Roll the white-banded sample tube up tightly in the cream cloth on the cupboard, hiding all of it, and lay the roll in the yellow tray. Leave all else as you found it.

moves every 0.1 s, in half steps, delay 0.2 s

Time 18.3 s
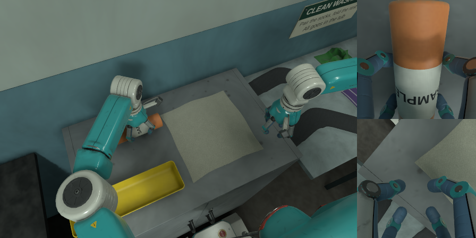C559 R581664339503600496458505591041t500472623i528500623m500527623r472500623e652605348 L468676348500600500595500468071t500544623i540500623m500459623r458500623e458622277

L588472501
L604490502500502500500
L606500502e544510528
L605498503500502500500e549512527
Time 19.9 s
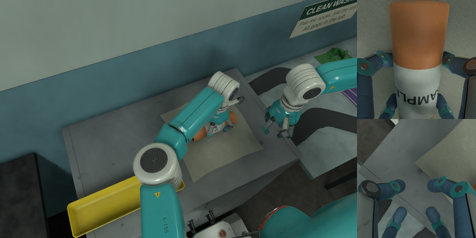C559 R581664339503600496458505591041t500472623i528500623m500527623r472500623e652605348 L533680351501600500594499466071t500544623i540500623m500459623r458500623e493624292

L500506497i483499497r517499497
Lt500492499i487499498m500513498r513499498
Lt500497500i496500500m500505500r505500500
Lt500501500i501500500m500499500r499500500
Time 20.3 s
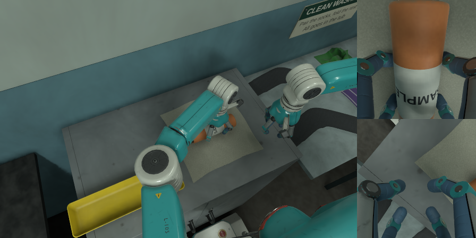C559 R581664339503600496458505591041t500472623i528500623m500527623r472500623e652605348 L533683351501600500594499466072t500544623i540500623m500458623r458500623e493626291

Lt500502500i502500500m500498500r498500500
L501498498t500503500i503500500m500497500r497500500
Lt500504500i504500500m500496500r496500500
Lt500512500i515500500m500487500r487500500
Lm500487500
Lt500506500i510500500m500491500r492500500
Lm500497500
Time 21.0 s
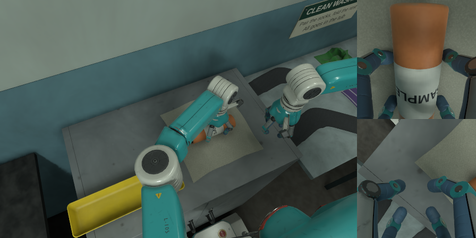C559 R582664339503600496458505591041t500472623i528500623m500527623r472500623e652605348 L533683351501600500594499466084t500550623i547500624m500452623r452500623e493626291

Lt500499500i500500499
hold
hold
hold
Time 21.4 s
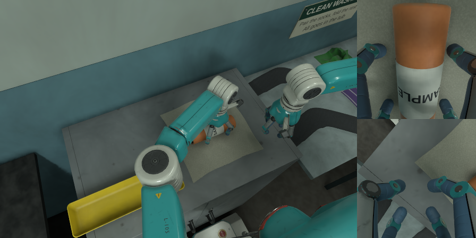C559 R582664339503600496458505591041t500472623i528500623m500527623r472500623e652605348 L533683351501600500594499466099t500556623i556500623m500444624r444500623e493626291

L500490497
R500500497 L500484497
R498502496 L501472498
R498506496 L501460498
R496508495 L501448498
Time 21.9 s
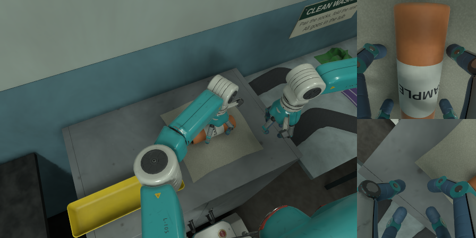C559 R581664339503600496458505591041t500472623i528500623m500527623r472500623e652605348 L533682351501600500594499466098t500556623i556500623m500444624r444500623e493625292

R496508495502500501500 L499444494500502500500t500496500i495500501m500503500r504500500
R493510495 L491456474500514500500t500488500i487500501m500511500r511500500e469490495
R492514494502500501500 L483472451502526501500r511500500e445502488
R490518493502500501500 L475488431502536501500i488500500m500511500r511500500e429510479
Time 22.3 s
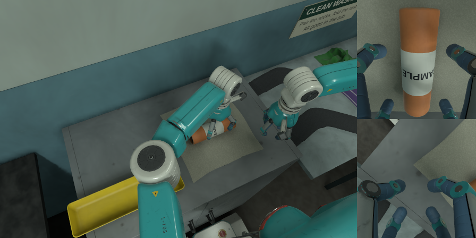C559 R581666339502600496458504591041t500472623i528500623m500527623r472500623e651606348 L533672351501600500594499465098t500555623i555500623m500444624r444500623e491620292

R490520493502500501500 L472500419499544502500t500496500i489500500m500511500r512500500e426516472
R490518493503500502500 L471502416498546499500t500497500i488500500m500511500r512500500e430520468
R490520493 L471504413498546499500t500496500i488500500m500512500r512500500e432518464
R490518493502500501500 L472504414500546500500t500489500i494500500m500513500r511500500e438512463
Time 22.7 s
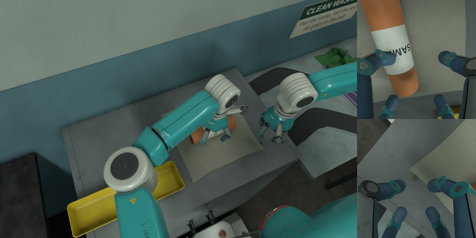C559 R578670338502600497458503591041t500472623i528500623m500527623r472500623e649609349 L528669338500600501582501443074t500544623i541500623m500456624r457500623e477622288

R492516494502500501500 L475506418500544500500t500488500i494500500m500506500r506500500e442506464
R493512495 L478506428500540500500t500488500i496500500m500506500r505500500e453506467
R493510495 L481508440499532502500t500497499i491500498m500508498r508500498
R495508497502500501500 L487516459499522502500t500497500i498500500m500503500r502500500
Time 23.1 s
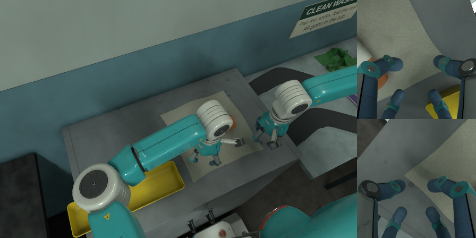C559 R576674337501600499458501591041t500472623i528500623m500527623r472500623e647612349 L522671319500600501557501418052t500535623i531500624m500469624r470500623e463624280

R498506496 L493522478498512499500t500498500m500501500
R500502497 L497518490
R500500497 L500512497i501500500
L501504498
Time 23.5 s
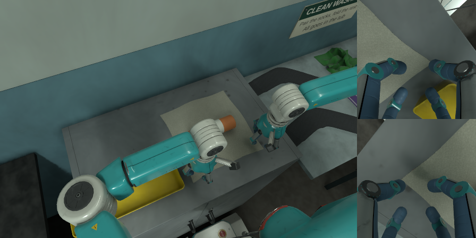C559 R575677336500600500458500591041t500472623i528500623m500527623r472500623e646613349 L519675310500600500542500409042t500529623i527500623m500474623r473500623e457627275

hold
hold
R502502497 L501504498
R505510496 L501510498
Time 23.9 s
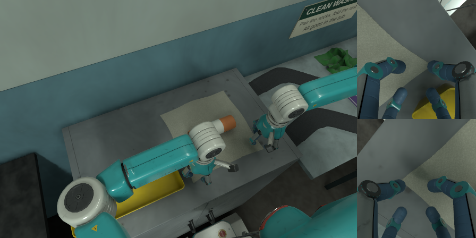C559 R575677336500600500458500591041t500472623i528500623m500527623r472500623e646613349 L519677310500600500542500409041t500528623i527500623m500473623r473500623e457628274

R509520494 L501520498
R510526493 L501526498
R507526493 L501526498
R505522493 L501522498
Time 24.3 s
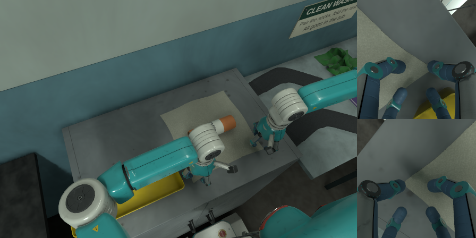C559 R576682335500600500458500591041t500472623i528500623m500527623r472500623e647616349 L519681310500600500542500409041t500528623i527500623m500473623r473500623e457630274

R503518495 L501518498
R501514498 L501512498
L501506498
hold
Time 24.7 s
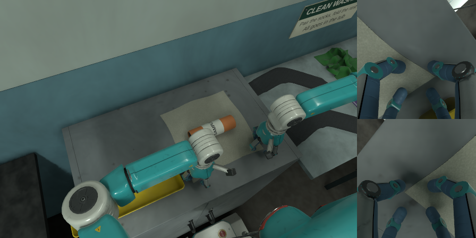C559 R577686334500600500458500591041t500472623i528500623m500527623r472500623e647618349 L519685310500600500542500409041t500528623i527500623m500473623r473500623e458632273

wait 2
R501498498
R501502498 L500500500
R501504498 L500502500
R501504498 L501504498
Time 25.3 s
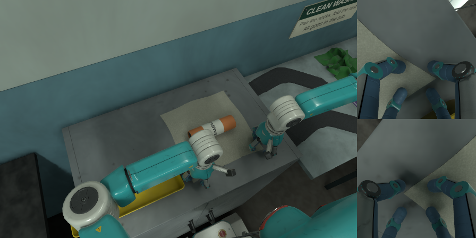C559 R577687335500600500458500591041t500472623i528500623m500527623r472500623e647619349 L519686310500600500542500409041t500528623i527500623m500473623r473500623e458633273

R501504498 L501504498
R500504497 L501504498
R500504497 L501504498
R501502498 L500504497
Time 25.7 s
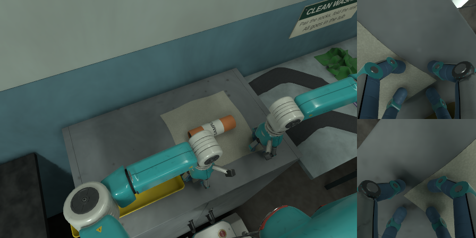C559 R577688335500600500458500591041t500472623i528500623m500527623r472500623e647619349 L519687310500600500542500409041t500528623i527500623m500473623r473500623e458633273

R501502498 L500506497m500499500
R500504500
Rt500505500i495500500m500495500r505500500 L501504498t500495500i495500500m500504500r505500500
R499502502
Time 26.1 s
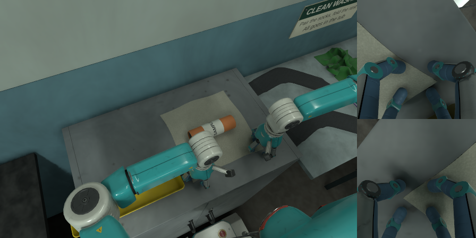C559 R577689334500600500458500591041t500472623i528500623m500527623r472500623e647620348 L519688310500600501542501409041t500528623i527500623m500473623r473500623e458633273

R497502500t500505500i495500500r505500500 L502504501t500495500r505500500
R497502500t500505500i494500500m500495500r505500500 L500504503499500502500t500495500i495500500m500504500r506500500
R497502500t500505500m500495500r505500500 L500504503t500495500i495500500m500504501r506500500
R496502502t500505500i495500500r505500500 L500504503t500495500i495500500m500504501
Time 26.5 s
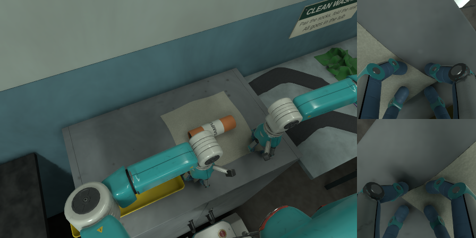C559 R576689335500600500458500591032t500477623i524500623m500523623r477500623e646620348 L520688310500600501542500409032t500523623i524500623m500477623r477500623e458633273

R498502503t500505500i494500500m500495500r505500500 L500504503t500495500i495500500m500504500r506500500
R498502503t500505500i494500500m500496500r505500500 L500504503t500495500i495500500m500505500r506500500
R498504503t500505500i494500500m500496500r505500500 L500504503t500495500i495500500m500504500r506500500
R498504503t500505500i494500500m500495500r506500500 L500504503t500495500i495500500m500504501r506500500
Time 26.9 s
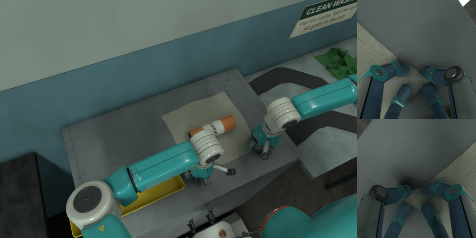C559 R575689335499600500458500591021t500483623i520500624m500518623r482500623e645620349 L520688311500600501542501409022t500517623i521500623m500482623r482500624e459633274

R498504503t500505500i499500500r506500500 L499504504t500495500i495500500m500504500r506500499
R498504503t500505500m500495500r506500499 L499504504t500495500i495500500m500505500r506500499
R498504503t500505500m500495500r506500499 L499504504t500494500i494500500m500505500r506500499
R497502500t500505500m500495500r506500500 L500504503t500494499i499500500m500505500r506500499
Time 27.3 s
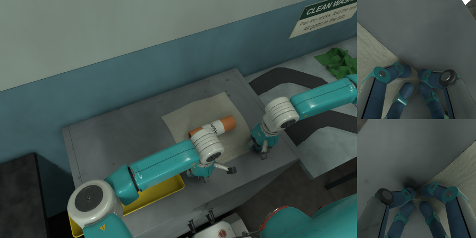C559 R574689335499600500458500591011t500489623i517500624m500513623r487500624e644621349 L520688312500600501542501409012t500511624i518500623m500486623r488500624e460633274

R497502500t500505500m500495500r505500500 L499504502t500498499i501500500m500505500r507500499
R500504500t500506500m500494500r506500500 Li501500499m500506499r504500498
Rt500507499m500496500r508500501 L499504502m500506499
Rt500508499m500499499r509500501 Lm500506500
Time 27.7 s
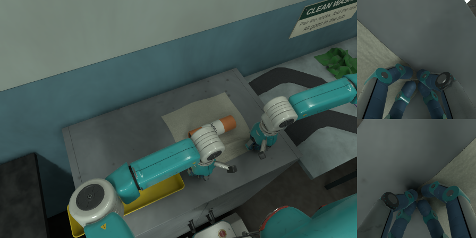C559 R573689336500600500458500591004t500493624i518500624m500510624r491500624e644621349 L521688313500600500542500409006t500510625i516500624m500490624r489500625e460633275

Rt500507498i498500499m500497498r510500499 Lm500506501r503500499
R501506498t500515490i482500491m500480488r521500486 Lm500506502
R503506500t500526480i468500480m500467476r537500471 Lt500487492i484500492m500516489r518500489
R503504500t500533472i463500470m500461464r545500456 Lt500476484i470500481m500528474r532500476
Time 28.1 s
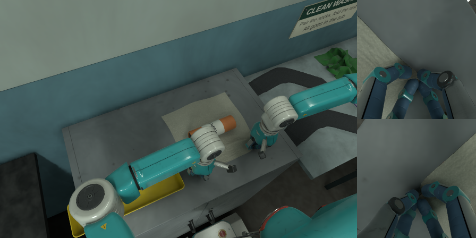C559 R573688336500600500458500591001t500494626i517500623m500509624r494500628e643620349 L520687313499600501542501409002t500511624i517500623m500495625r489500624e460633275

Rt500532473 Lt500470477i463500470m500534460r538500464
Rt500531474m500463465r544500457 Li466500473m500533463r537500466
Ri466500472 Li468500474
Lm500533465
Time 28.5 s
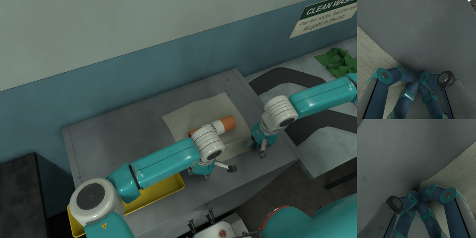C559 R573688336500600500458500591000t500496625i513500622m500505622r495500627e644620349 L521688313500600501542501409000t500508623i512500620m500497623r492500622e460633275

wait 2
R501496498 L497492498r535500467
R502486501499502502500 L494482501500498497500
R499474512495510507500m500467468 L489470512501490491500
R495462521494518513500m500469469 L486462520504482488500
R494466523495518511500r546500456 L486468520504480488500
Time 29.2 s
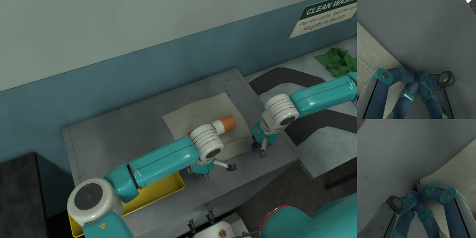C559 R573686336499600499460500591000t500496625i512500621m500501621r493500627e644619349 L520685314501600500543500410000t500508623i512500620m500497623r493500622e460632275

R495478518494514508500 L490480515504484491500
R497488510497508505500 L494490508
hold
hold
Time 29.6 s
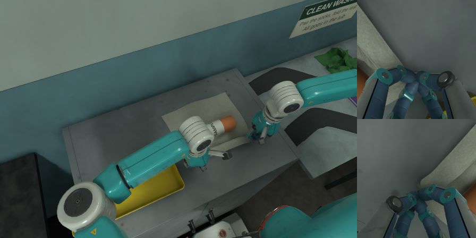C559 R571681341491599495470502596000t500496625i512500621m500501621r493500627e648617349 L518680318509599504553498415000t500508623i512500620m500497623r493500622e456631273

hold
hold
hold
hold
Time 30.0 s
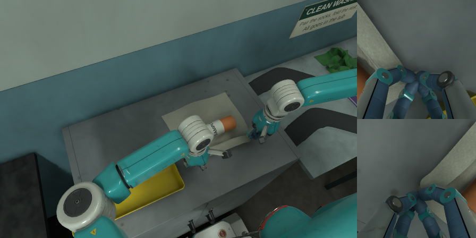C559 R571681341490599495471502596000t500496625i512500621m500501621r493500627e648617348 L518680318509599504554499416000t500508623i512500620m500497623r493500622e456630273

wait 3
L500498497
R502496501498506503500 L498496499501494496500
R500494507490514510500 L497494505500486486500
R496490512482522519500 L493492510501478474500
R495486518476532527500 L491488516505468462500
R494484523471538531500 L491486520504460456500
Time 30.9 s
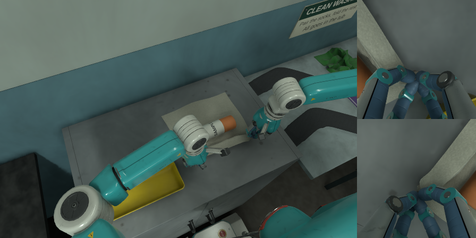C559 R571680342485598491477505597000t500496625i512500621m500501621r493500627e650618348 L517679319516599505559495419000t500508623i512500620m500497623r493500622e455631271

R493482524467542533500 L489486522502458455500i469500475
R491484523465542529500 L489486522500458456500
R493488524464542523500 L489488522494456457500
R491490523461544517500 L488492521486456458500
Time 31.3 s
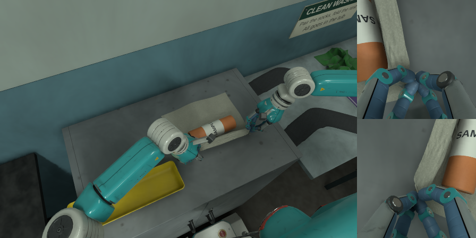C559 R569677346459588478503525597000t500496625i512500621m500501621r493500627e660622345 L516677324543589516575475439000t500508622i511500620m500496623r492500623e449638261

R491492523459542510500 L488494521481458462500
R491494523455540508500 L488494521475458463500
R491496523455540505500 L488496521474458464500r536500466
R493496524454542502500 L488496524472458463500
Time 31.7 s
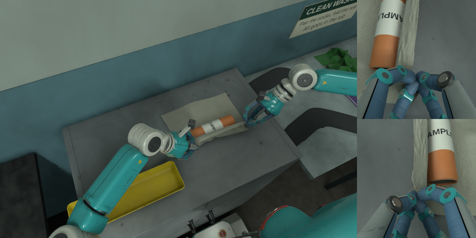C559 R566675351441575469528554579000t500496625i512500621m500501621r493500627e665627342 L514675329562575525578446469000t500508622i511500620m500496623r492500623e447645254

R494496523454542502500 L488496521471460465500
R494496523453540501500 L489496519468460465500
R492496521452538498500 L488498521467460467500t500474480
R491498523453538494500 L488500521463462469500
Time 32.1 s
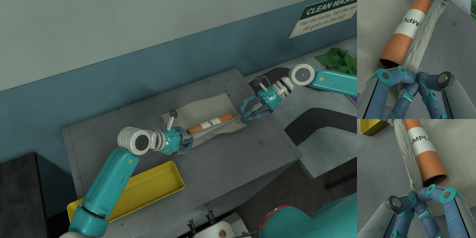C559 R564675356430562466546577544000t500496625i512500621m500501621r493500627e665631341 L512674334572562531564423505000t500507622i511500620m500496623r492500623e448650251

R493500524454536492500 L488500521462464471500
R494500523451536490500 L489500519459464471500m500535465
R494498523451536490500 L489500519459464471500
R493498524451534490500 L488500521458466470500
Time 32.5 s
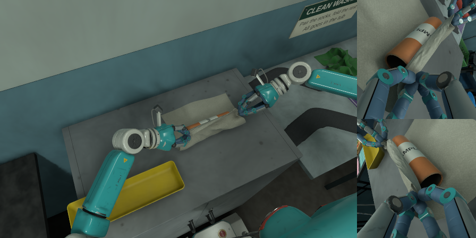C559 R561675362423553466557582501000t500496625i512500621m500501621r493500627e663633341 L509674340577553536537417542000t500507622i510500620m500496623r492500623e450653251

R493500524449534489500 L488502521458466470500
R493500524449532489500e488492506 L487502522458468470500
R492500526449532489500 L487502522458468470500
R493500527451530490500 L485502524460470469500
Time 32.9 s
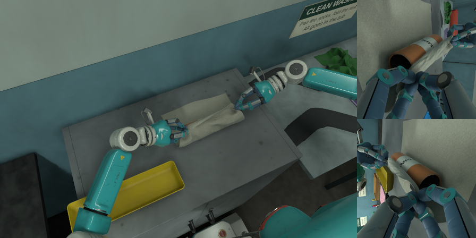C559 R559675367418547467558569456000t500496625i512500621m500501621r493500627e660634342 L507674345578547541504431572000t500507622i511500620m500496623r492500623e451653252

R493500527451528493500 L485502524462472471500
R493502527456526493500 L485502524464476472500
R493500527460522494500 L487500522467478474500
R492498526465520495500 L487498522473480476500
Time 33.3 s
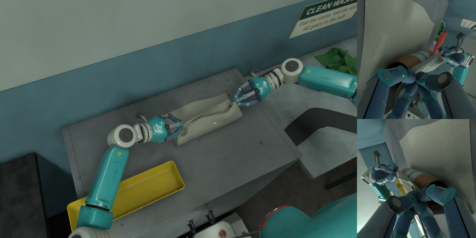C559 R556675373414541469548542423000t500496625i512500621m500501621r493500627e656634343 L504675351579541545473457586000t500507622i511500620m500495623r491500623e453654254

R492498526469518495500 L487498522476482478500
R494498523472516498500 L488498521478486482500
R496500519475512497500 L488498516482488485500
R496498512484508498500 L493498510488492489500
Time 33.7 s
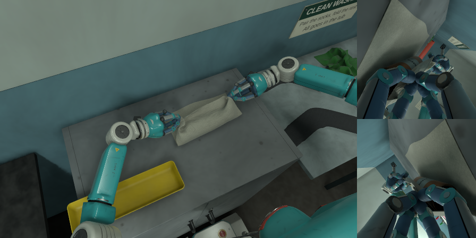C559 R554675378411536471537518409000t500496625i512500621m500501621r493500627e651635344 L501675356580536549455482587000t500507622i511500620m500496623r491500623e456654257

R499496504494504498500 L495498504
hold
hold
hold
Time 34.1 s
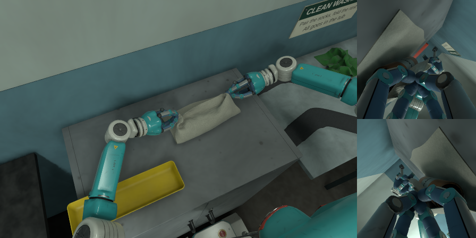C559 R553676381410534472532508406000t500496625i511500621m500501621r493500627e648636344 L500676358580534550449492586000t500507622i511500620m500496623r491500623e457654260

L500496497
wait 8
R507496500t500531475i468500474m500470470r545500458 L496494495t500475480i470500475m500534466r536500467
R510494503t500518485i477500484m500481483r532500474 L492492494t500485488i479500486m500523480r525500480
R512492504t500498495i497500497m500505498r506500491 L490492493t500504497i498500498m500499495r502500495
R510490503t500496498i500500503m500506502r500500495 L492490494500500500500t500506501i501500503m500492500r496500500
R513486502t500489499i508500503m500515503r491500496 L491486491t500515501i511500503m500482500r487500500
